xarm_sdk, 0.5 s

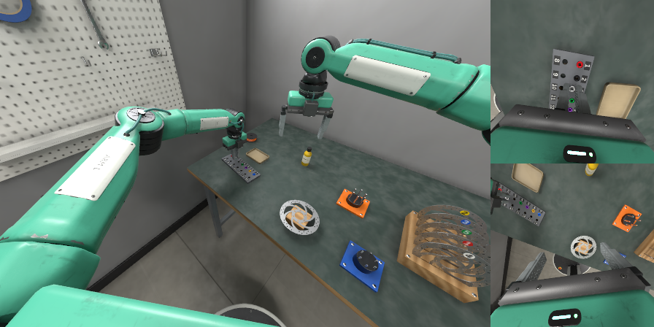R 611 -102 298, 0 0 -100, 0 -100 0, 110. L 775 147 44, 0 0 -100, 73 -69 0, 13. Camera 140 11 572, 74 10 -67, 14 -99 0
right.set_servo_cartesian([611.0, -102.0, 298.2, 180.0, 0.1, -0.1])
right.set_gripper_position(850)
left.set_servo_cartesian([774.6, 147.2, 44.4, -179.8, 0.1, 46.6])
left.set_gripper_position(97)

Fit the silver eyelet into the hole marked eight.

right.set_servo_cartesian([611.1, -101.9, 298.1, 180.0, 0.1, -0.1])
left.set_servo_cartesian([787.2, 190.3, 42.3, -179.9, 0.0, 46.6])
left.set_gripper_position(0)
